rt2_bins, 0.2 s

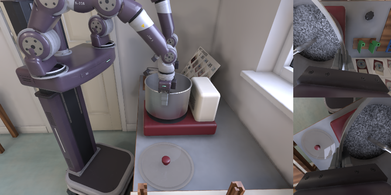R 465 12 202, -1 0 -100, -12 99 0, 9. L 435 235 199, 1 0 -100, -17 99 0, 9. Base. Camera 613 -611 628, -30 79 -53, 94 34 -2

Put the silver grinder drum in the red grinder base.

0 128 129 125 128 128 128 255 128 129 125 128 128 128 255 128 128 128
